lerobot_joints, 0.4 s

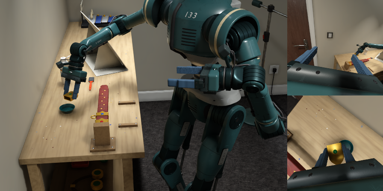R joints 12 63 -25 103 -118 61 -1, 455 -367 99, 37 16 -91, 41 -91 0, 43. L joints -2 33 47 130 -72 77 -38, 366 309 436, 67 -74 -7, -74 -66 -13, 110. Torso joints 470. Base. Camera 942 1068 890, -46 -75 -48, -85 53 -2
{"right_j1.pos": 11.5, "right_j2.pos": 63.4, "right_j3.pos": -25.3, "right_j4.pos": 103.2, "right_j5.pos": -117.9, "right_j6.pos": 61.0, "right_j7.pos": -1.5, "right_grip.pos": 39, "left_j1.pos": -2.4, "left_j2.pos": 32.9, "left_j3.pos": 47.4, "left_j4.pos": 129.9, "left_j5.pos": -72.3, "left_j6.pos": 77.3, "left_j7.pos": -38.0, "left_grip.pos": 100, "t1.pos": 469.7, "forward.pos": 0.0, "left.pos": 0.0, "turn_left.pos": 0.0}

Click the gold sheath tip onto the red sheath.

{"right_j1.pos": -10.6, "right_j2.pos": 88.6, "right_j3.pos": -18.3, "right_j4.pos": 111.8, "right_j5.pos": -95.6, "right_j6.pos": 40.8, "right_j7.pos": -16.8, "right_grip.pos": 30, "left_j1.pos": -2.5, "left_j2.pos": 32.9, "left_j3.pos": 47.4, "left_j4.pos": 129.9, "left_j5.pos": -72.3, "left_j6.pos": 77.3, "left_j7.pos": -38.0, "left_grip.pos": 100, "t1.pos": 469.8, "forward.pos": 0.0, "left.pos": -0.1, "turn_left.pos": 0.0}
